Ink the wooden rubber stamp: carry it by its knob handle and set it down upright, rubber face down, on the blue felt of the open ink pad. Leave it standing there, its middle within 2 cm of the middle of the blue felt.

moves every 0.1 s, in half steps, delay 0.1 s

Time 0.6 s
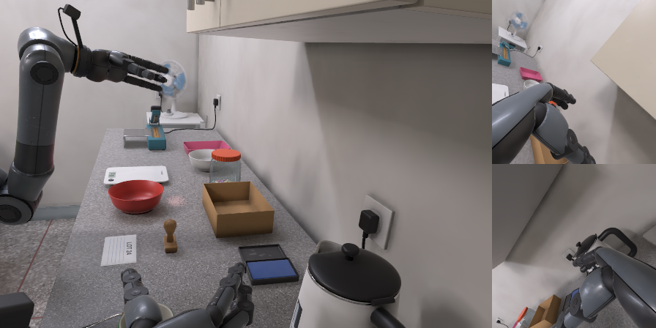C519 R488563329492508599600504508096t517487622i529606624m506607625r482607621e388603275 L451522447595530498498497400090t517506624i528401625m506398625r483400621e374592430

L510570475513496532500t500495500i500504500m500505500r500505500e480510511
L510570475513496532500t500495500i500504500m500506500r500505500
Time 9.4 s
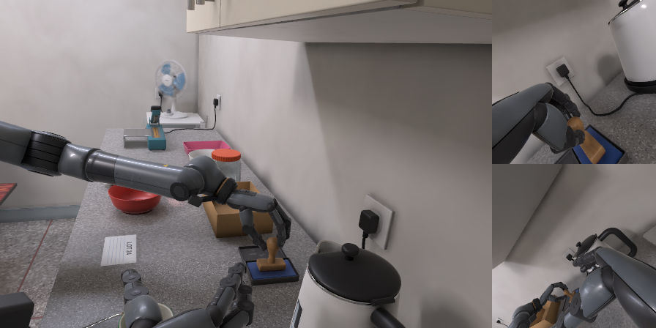C519 R488563329492508599600504508096t517487622i529606624m506607625r482607621e388603275 L521601416542589479412545514023t517471623i525433625m506431625r486438621e391567440

L500506500
L498508500
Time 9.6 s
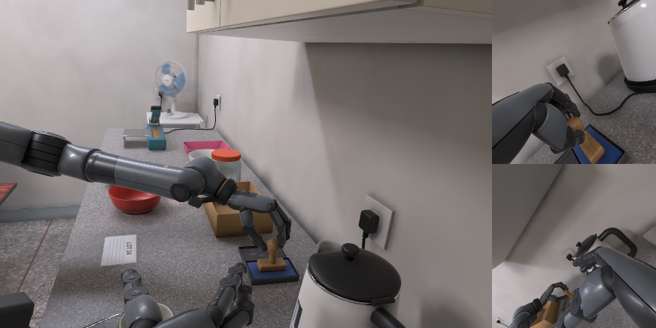C519 R488563329492508599600504508096t517487622i529606624m506607625r482607621e388603275 L521601415542588479412545514023t517471623i525433625m506431625r486438621e391567440

L500500500
hold
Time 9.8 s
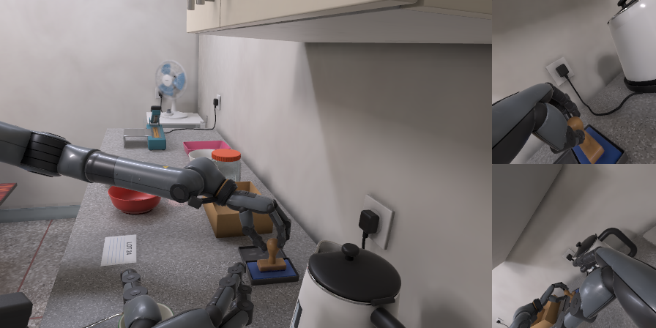C519 R488563329492508599600504508096t517487622i529606624m506607625r482607621e388603275 L521601415542588479412545514023t517471623i525433625m506431625r486438621e391567440

hold
hold
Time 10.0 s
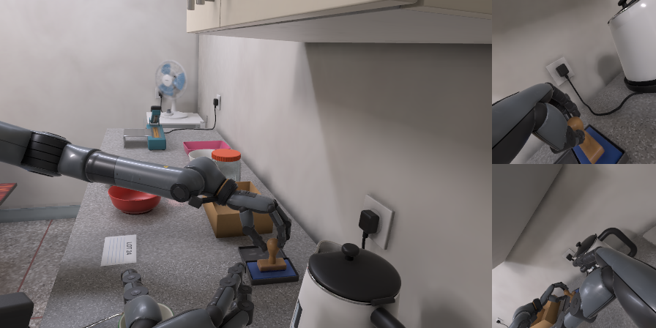C519 R488563329492508599600504508096t517487622i529606624m506607625r482607621e388603275 L521601415542588479412545514023t517471623i525433625m506431625r486438621e391567440

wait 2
Lt502487497m500506498
Lt501495499i500504499m500503499
L498500502t500501500i500499500m500499500
Lr500499500
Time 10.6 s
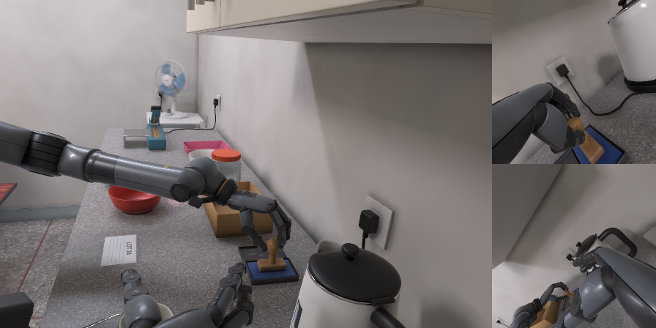C519 R488563329492508599600504508096t517487622i529606624m506607625r482607621e388603275 L521601415542589479412545514025t517473623i525433625m506431625r486438621e391567440

Lt500501500i500498500m500498500r500497500
Lt500502500i500498500m500498500r500496500
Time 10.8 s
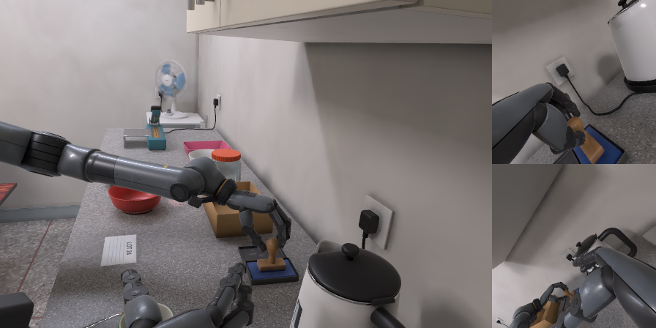C519 R488563329492508599600504508096t517487622i529606624m506607625r482607621e388603275 L521601416542589479412545514026t517473623i525432625m506430625r486437621e391567440

Lt500505500i500496500m500496500r499494500
Lt500507500i500495500m500495500r499490500
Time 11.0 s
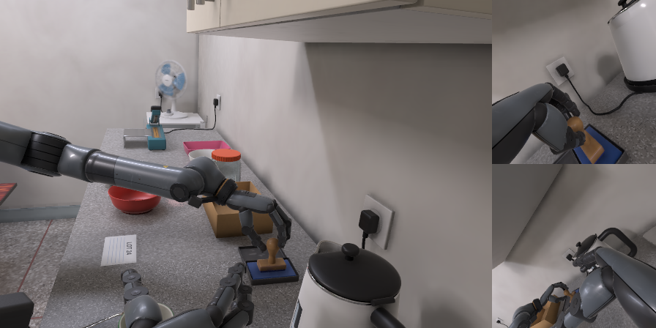C519 R488563329492508599600504508096t517487622i529606624m506607625r482607621e388603275 L521601416542589479412545514030t517475623i526430625m506427625r486434621e391567440

Lm500498500
hold
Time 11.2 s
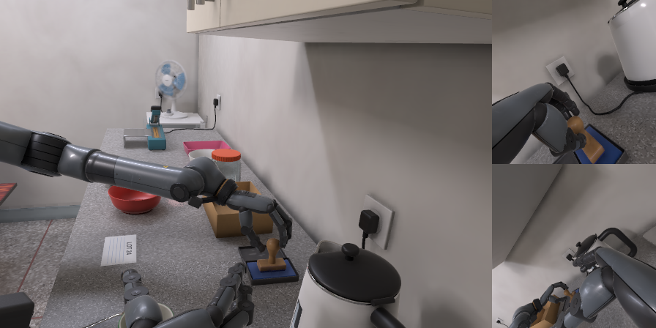C519 R488563329492508599600504508096t517487622i529606624m506607625r482607621e388603275 L521601416542589479412545514038t517479623i526426625m506425625r485427621e391567440

hold
L498490502t500506500i501494500m500495500r499494500
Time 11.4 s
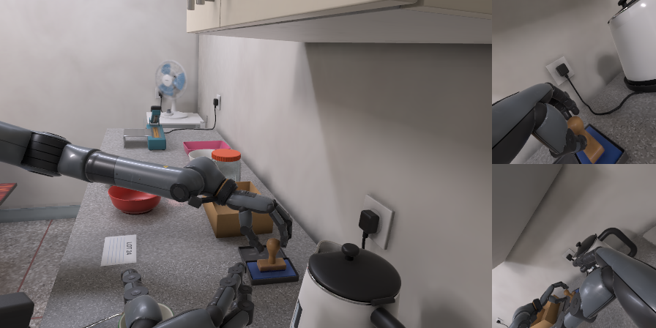C519 R488563329492508599600504508096t517487622i529606624m506607625r482607621e388603275 L521601416542589479412545514038t517480623i526426625m506425625r485425621e391567440

L491480505t500501500i500499500m500499500r500499500
L483464507t500506500i500495500m500495500r500495500
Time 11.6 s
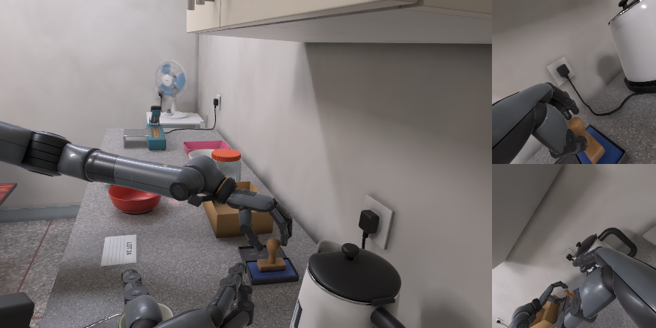C519 R488563329492508599600504508096t517487622i529606624m506607625r482607621e388603275 L520599416542589479412545514044t517483623i526423625m506422625r485422621e390567441

L476450508t500501500i500499500m500499500r500499500
L474438512t500507500i501494500m500494500r499494500
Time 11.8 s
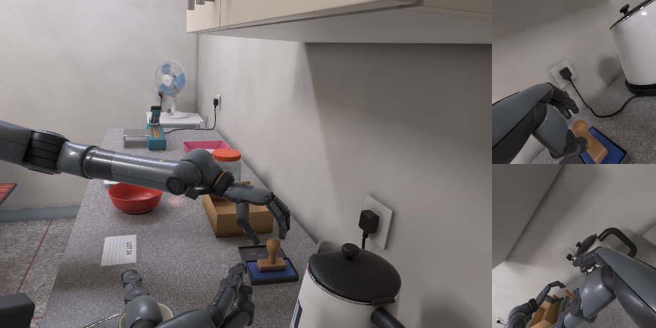C519 R488563329492508599600504508096t517487622i529606624m506607625r482607621e388603275 L518594417542588480412545514048t517485623i526421625m506421625r485421621e388567445

L472434514500500502500t500509500i501492500m500492500r499492500
L472428514t500508500
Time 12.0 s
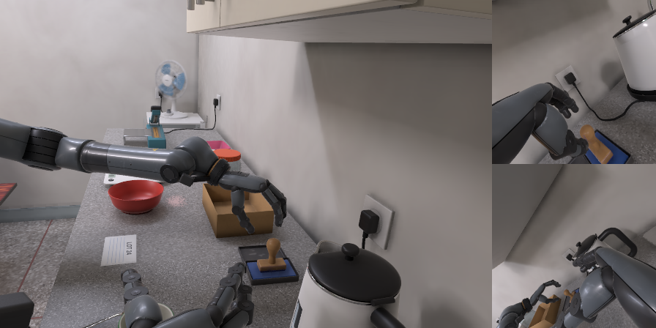C519 R488563329491508599600504508096t517487622i529606624m506607625r482607621e388603275 L515586419542589480412545514056t517489624i527417625m506417625r484417621e385565449

L470430513
L474444512
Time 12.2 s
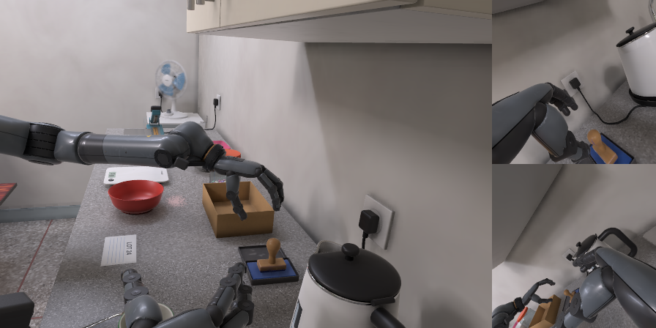C519 R488563329491508599600504508096t517487622i529606624m506607625r482607621e388603275 L511579420541589480412545514063t517493624i527414625m506413625r484413621e383563452

L480462509
L491478505
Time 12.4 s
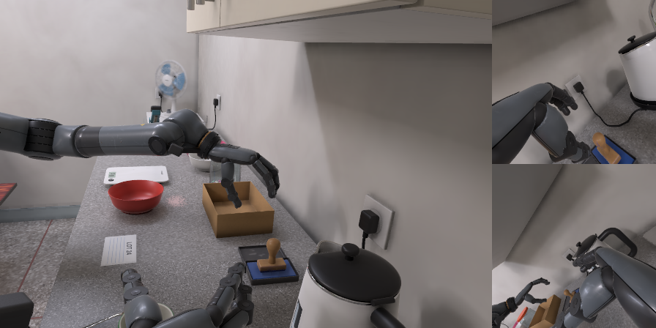C519 R488563329491508599600504508096t517487622i529606624m506607625r482607621e388603275 L509574422541589480412545514064t517493624i527413625m506413625r484413621e381562454

L498492502
hold
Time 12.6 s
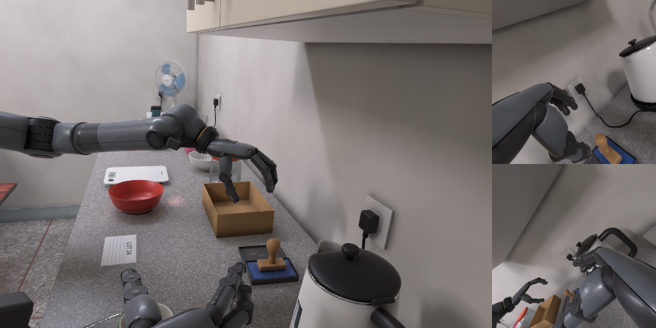C519 R488563329492508599600504508096t517487622i529606624m506607625r482607621e388603275 L509573422541589480411544514064t517493624i527413625m506413625r484413621e381561455

hold
hold
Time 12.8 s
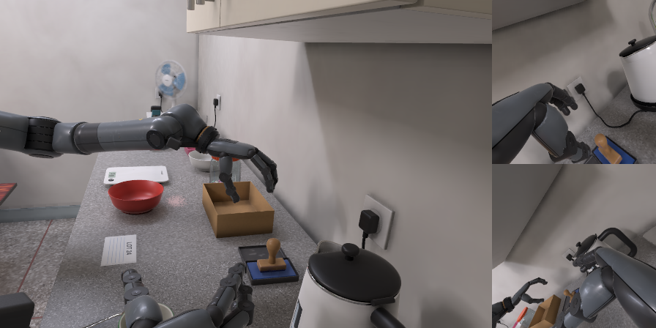C519 R488563329492508599600504508096t517487622i529606624m506607625r482607621e388603275 L509573422541589480411544514064t517493624i527413625m506413625r484413621e381561455

hold
hold
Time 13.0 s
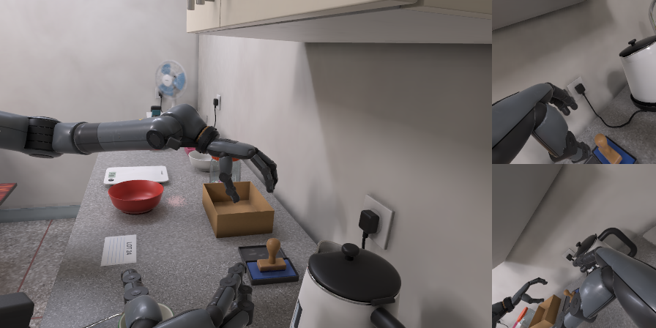C519 R488563329492508599600504508096t517487622i529606624m506607625r482607621e388603275 L509573422541589480411544514064t517493624i527413625m506413625r484413621e381561455

hold
hold
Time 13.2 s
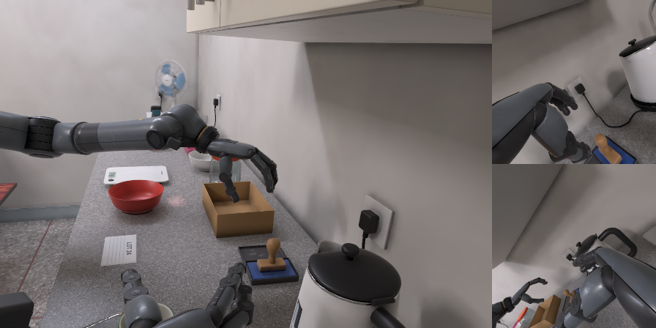C519 R488563329492508599600504508096t517487622i529606624m506607625r482607621e388603275 L509573422541589480411544514064t517493624i527413625m506413625r484413621e381561455

hold
hold
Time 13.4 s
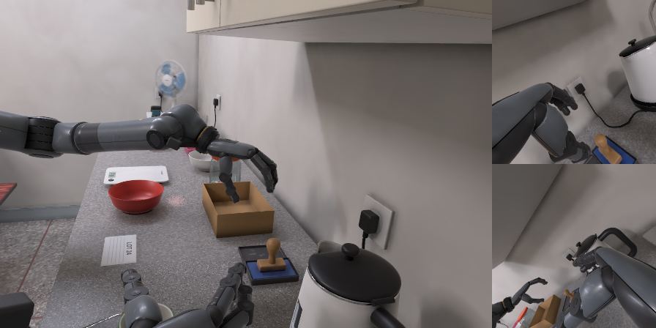C519 R488563329492508599600504508096t517487622i529606624m506607625r482607621e388603275 L509573422541589480411544514064t517493624i527413625m506413625r484413621e381561455

done
